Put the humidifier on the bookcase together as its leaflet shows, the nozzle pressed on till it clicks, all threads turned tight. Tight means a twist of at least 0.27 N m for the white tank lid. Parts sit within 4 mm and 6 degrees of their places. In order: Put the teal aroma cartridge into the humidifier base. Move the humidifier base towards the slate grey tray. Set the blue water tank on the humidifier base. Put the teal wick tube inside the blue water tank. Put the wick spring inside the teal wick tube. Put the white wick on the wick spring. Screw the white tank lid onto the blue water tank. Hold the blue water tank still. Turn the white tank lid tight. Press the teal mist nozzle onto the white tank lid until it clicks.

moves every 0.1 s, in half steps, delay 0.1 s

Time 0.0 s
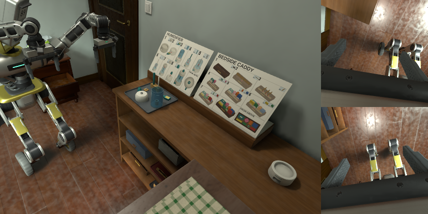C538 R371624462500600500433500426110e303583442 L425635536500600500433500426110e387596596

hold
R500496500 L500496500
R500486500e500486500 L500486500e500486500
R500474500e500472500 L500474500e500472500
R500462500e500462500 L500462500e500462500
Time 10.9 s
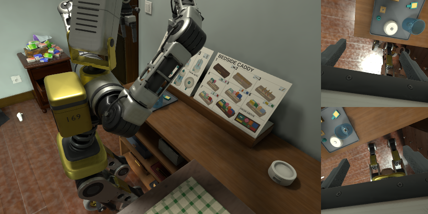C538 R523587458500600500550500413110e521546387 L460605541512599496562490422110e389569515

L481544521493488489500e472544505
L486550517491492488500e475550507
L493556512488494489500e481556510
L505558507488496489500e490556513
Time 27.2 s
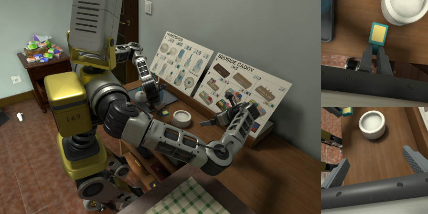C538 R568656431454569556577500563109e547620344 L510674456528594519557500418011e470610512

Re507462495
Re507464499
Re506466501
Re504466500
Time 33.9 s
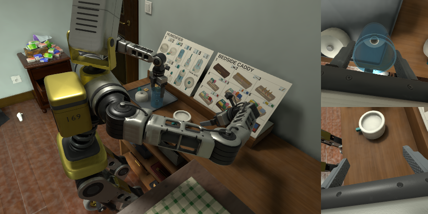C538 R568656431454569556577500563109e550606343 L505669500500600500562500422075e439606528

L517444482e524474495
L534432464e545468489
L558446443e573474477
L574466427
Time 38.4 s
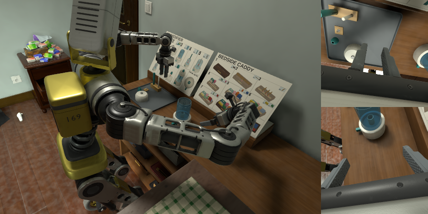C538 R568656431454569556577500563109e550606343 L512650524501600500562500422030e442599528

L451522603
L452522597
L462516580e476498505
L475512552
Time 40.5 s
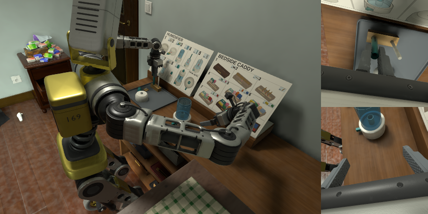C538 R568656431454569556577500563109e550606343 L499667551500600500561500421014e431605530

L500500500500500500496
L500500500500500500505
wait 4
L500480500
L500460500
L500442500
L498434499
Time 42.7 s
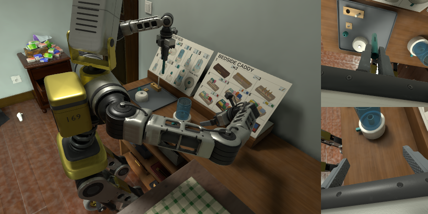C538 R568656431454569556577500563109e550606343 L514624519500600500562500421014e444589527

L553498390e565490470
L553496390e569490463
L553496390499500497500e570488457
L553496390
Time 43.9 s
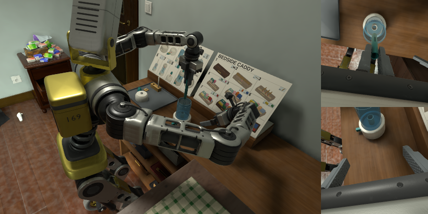C538 R568656431454569556577500563109e550606343 L541628463501600500562499421014e480587501

hold
hold
L502518501
L502538501
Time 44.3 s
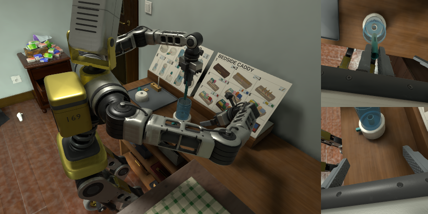C538 R568656431454569556577500563109e550606343 L541629463501600500562499421014e480586501

L502556501
L500562500
L500552500
L500538500
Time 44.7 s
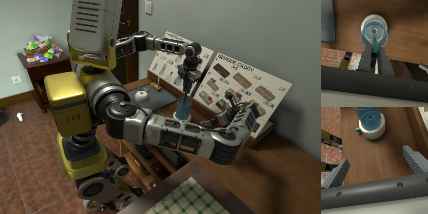C538 R568656431454569556577500563109e550606343 L541641463501600500562499421014e480592502

L500528500
L500522500
L500522500
L500522500
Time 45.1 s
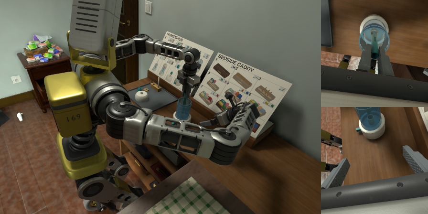C538 R568656431454569556577500563109e550606343 L541647463501600500562499421014e480596502

L500520500
L500522500
L500526500
L500530500
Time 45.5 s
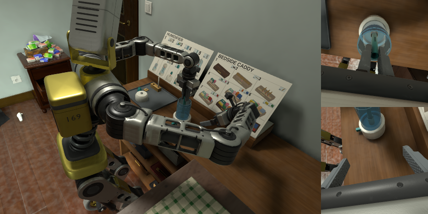C538 R568656431454569556577500563109e550606343 L541653463501600500562499421014e480599503

L500530500
L500526500
L500514500
hold
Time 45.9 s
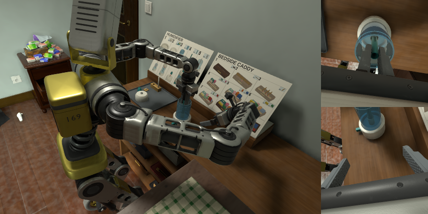C538 R568656431454569556577500563109e550606343 L541658463501600500562499421014e480602503

L500500500
hold
L500500500500500500512
hold
hold
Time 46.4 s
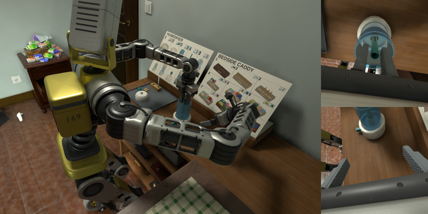C538 R568656431454569556577500563109e550606343 L541658463501600500562499421026e480602503

hold
L500498500e503490499
L500482500
L498460503
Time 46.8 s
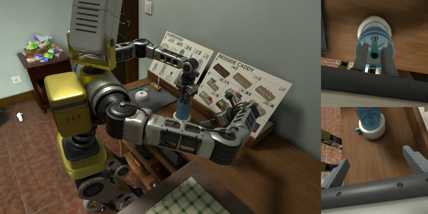C538 R568656431454569556577500563109e550606343 L541658464501600500562500421026e480601503

L487442518
L475438536
L457468560
L443502580500500500497
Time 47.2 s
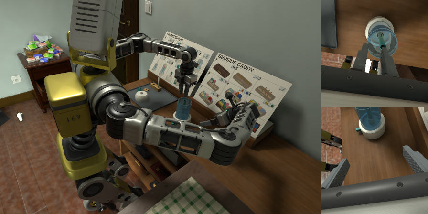C538 R568656431454569556577500563109e550606343 L537646469501600500562499421026e477596506

L437528591e422512564
L436540593501500503500e419516558
L434542592e420518549
L433542593e413518545
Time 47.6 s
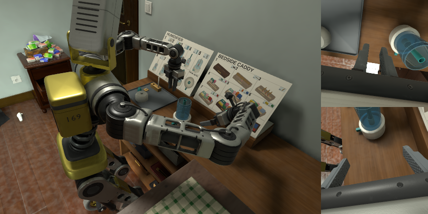C538 R568656431454569556577500563109e550606343 L522653491501600500562500421023e456599522

L433544593e410518537
L434542592e413518529
L434542592e419514521
L434542592e418510515
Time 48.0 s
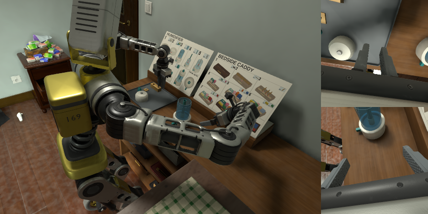C538 R568656431454569556577500563109e550606343 L509662510500600500562500421023e441602528

L436542593e423512510
L436542593e431512505
L439540587e442508501
L445536577e450506499
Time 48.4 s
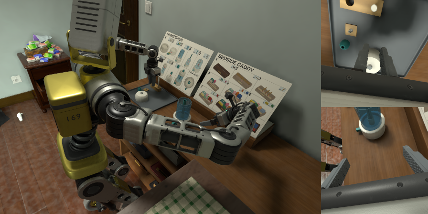C538 R568656431454569556577500563109e550606343 L494671530500600500562500421023e425605530

L460526555e470500499
L476514535e482498499
L490504517
L497502505
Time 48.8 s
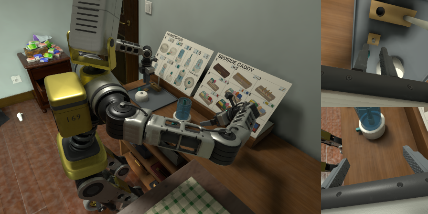C538 R568656431454569556577500563109e550606343 L487676541500600500561500421023e417605530

hold
hold
hold
L501524498
L501546498
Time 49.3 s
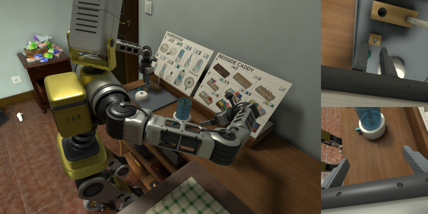C538 R568656431454569556577500563109e550606343 L487676541500600500562500421023e417605530

L501552498
L502544501
L500526500
L500508500
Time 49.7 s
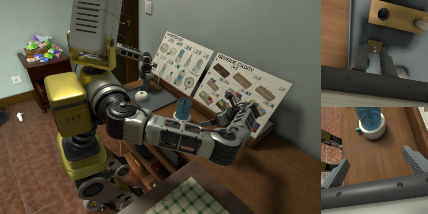C538 R568656431454569556577500563109e550606343 L487687541500600500562500421023e419609530

hold
L500500500498500499484
hold
hold
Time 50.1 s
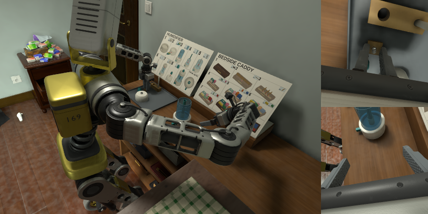C538 R568656431454569556577500563109e550606343 L487687541501600500562499421008e419609530

hold
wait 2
L500480500
L503460495
L519446474
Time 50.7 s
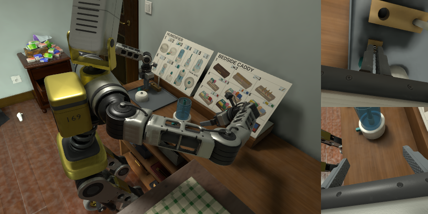C538 R568656431454569556577500563109e550606343 L487684541501600500562499421007e419609530

L535442451
L553446427
L564450412e560488499
L568454405e571484496
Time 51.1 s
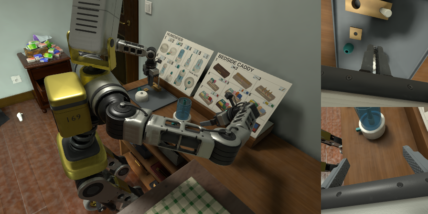C538 R568656431454569556577500563109e550606343 L496672528501600500562499421007e422606530

L567454402
L567454402
L569454403500500500500
L568454405
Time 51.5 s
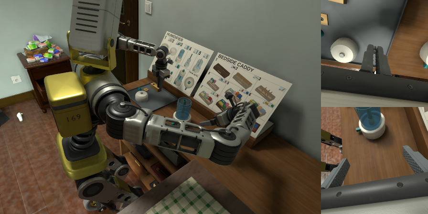C538 R568656431454569556577500563109e550606343 L511662507500600500562500421007e439603529

L568454405e590478466
L568454405e589474456
L568454405e587474448
L568454405
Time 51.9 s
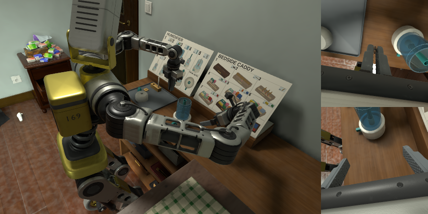C538 R568656431454569556577500563109e550606343 L528650483500600500562500421007e464597517

L566456408
L554470420
L542488439
L526510466
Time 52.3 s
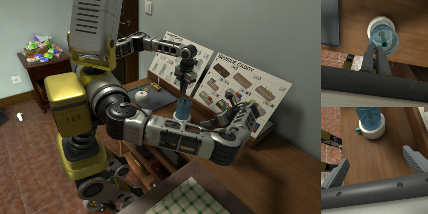C538 R568656431454569556577500563109e550606343 L539644467500600500562500421007e477595507

L511524485
L502520497
hold
hold
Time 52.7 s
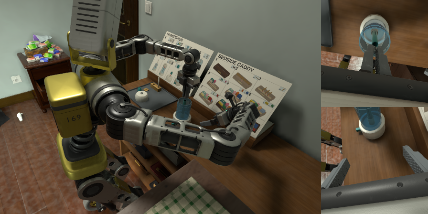C538 R568656431454569556577500563109e550607343 L541647463500600500562500421007e480596502

hold
L502510501
L503520499
L501522498502500501500
L500518500
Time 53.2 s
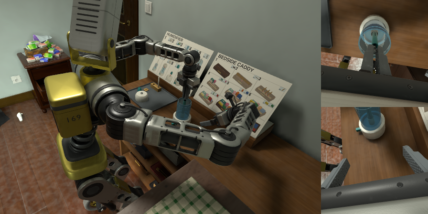C538 R568656431454569556577500563109e550607343 L541649463500600500562500421007e480598502

L500512500
hold
hold
hold
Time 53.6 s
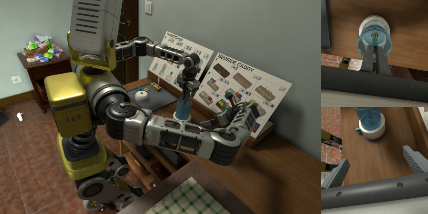C538 R568656431454569556577500563109e550607343 L541652463500600501562500421007e481599502

L500500500500500500513
hold
hold
hold
L498490503
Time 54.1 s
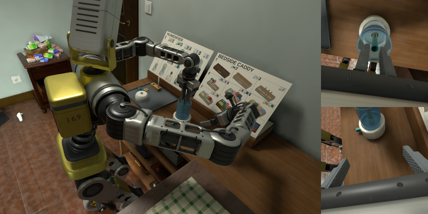C538 R568656431454569556577500563109e550607343 L541652463500600501562500421020e481599502

L498472508e495476504
L489468528e482478520
L474482559e463492541
L460500590500500500504e444504558
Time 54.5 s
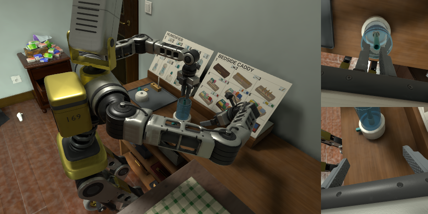C538 R568656430454569556577500563109e550606343 L540647466500600501562500421020e479596504

L453508607e430504564
L449512614
L448512616
L447514617
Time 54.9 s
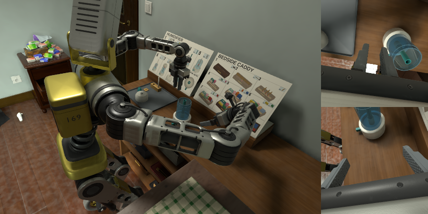C538 R568656431454569556577500563109e550607343 L530648488501600500562500421024e464597517

L447514617
L448514616e428504530
L450514617500500500500e439500523
L452514613e442502518
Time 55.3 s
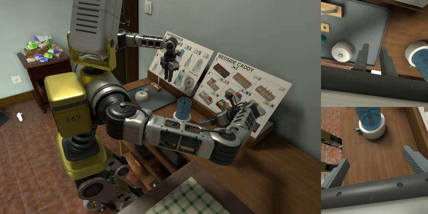C538 R568656431454569556577500563109e550606343 L519652514500600500562500421024e447599526

L452514609
L461510588
L474506559
L487504532
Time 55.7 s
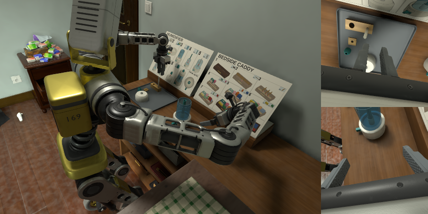C538 R568656431454569556577500563109e550606343 L509654537501600500562500421024e437600529

hold
L499500502
hold
hold
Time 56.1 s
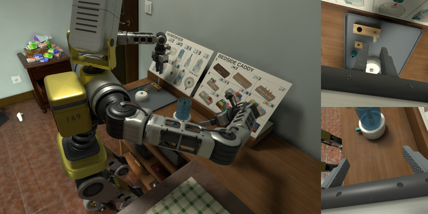C538 R568656431454569556577500563109e550606343 L507655542501600500562500421024e436600529

L503522499
L503544499
L503552499499500502500
L500546500
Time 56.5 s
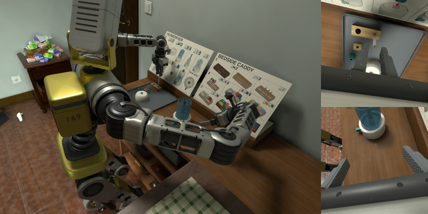C538 R568656431454569556577500563109e550606343 L507661542500600500562500421024e436602529

L500528500
L500508500
hold
L500500500500500500484
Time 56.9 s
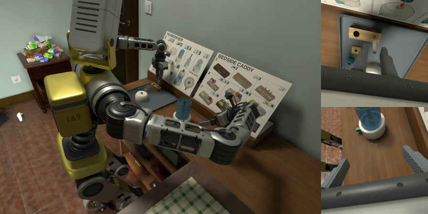C538 R568656431454569556577500563109e550606343 L507666541500600500562500421024e437605529

L500500500
hold
L500500500500500500497
L500500500
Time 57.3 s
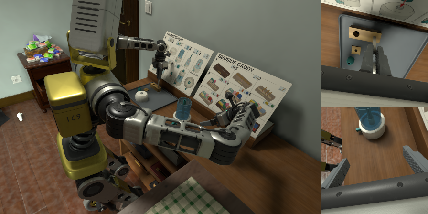C538 R568656431454569556577500563109e550606343 L507666542500600500562500421007e437605529

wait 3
L500480500
L500458500
L502440497e499474502
L505432487e503468499
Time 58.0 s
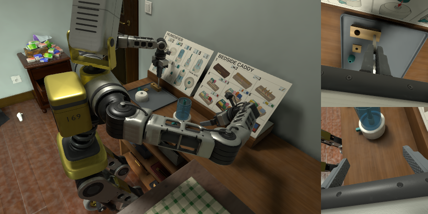C538 R568656431454569556577500563109e550606343 L507660541500600500562500421006e436602529

L516436459
L532446426
L542452406
L546454398
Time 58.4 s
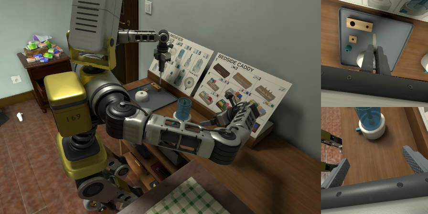C538 R568656431454569556577500563109e550606343 L511648532500600500562500421006e439598529

L547456393e555478480
L548458391e560474474
L548458391e564470467
L548458391
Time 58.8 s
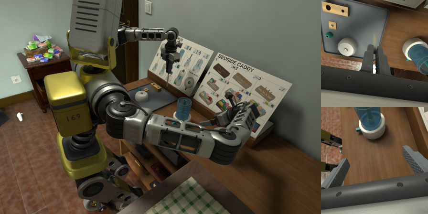C538 R568656431454569556577500563109e550606343 L523637506500600500562500421006e455591522

L548456391
L547456393
L547456393
L545460397
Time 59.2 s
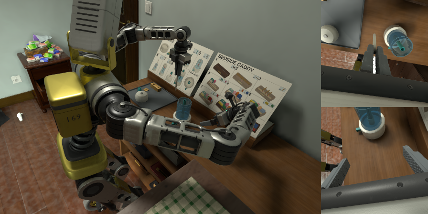C538 R568656431454569556577500563109e550606343 L533627482500600500562500421006e471586510

L539474412e551474439
L528490433e536484453
L517512461
L509526484
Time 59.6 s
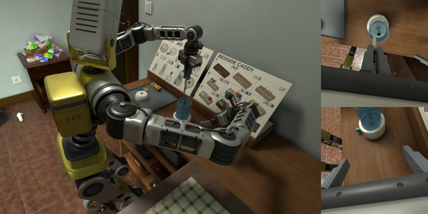C538 R568656431454569556577500563109e550606343 L541623464500600500562500421006e480583500

L502520497
hold
hold
hold
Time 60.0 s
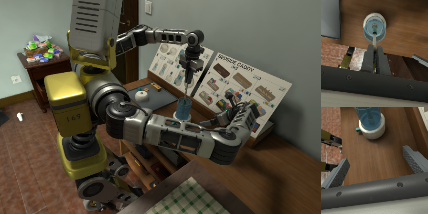C538 R568656431454569556577500563109e550606343 L541626463500600500562500421006e480584500

L502508501
L502516501
L502520501
L501522498
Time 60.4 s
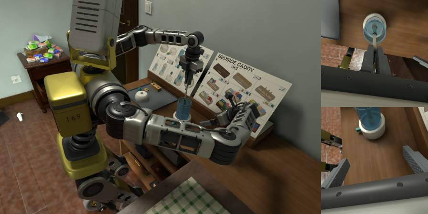C538 R568656431454569556577500563109e550606343 L541628464500600500562500421006e480585500

L501534498
L500546500
L499554502
L500556500
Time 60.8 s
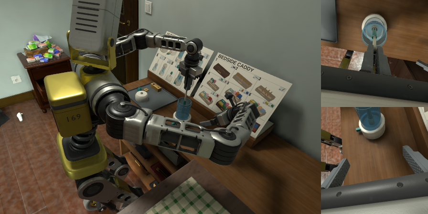C538 R568656431454569556577500563109e550606343 L541638463500600500562500421006e481591501

L500554500
L500552500
L500544500e498516503
L500532500
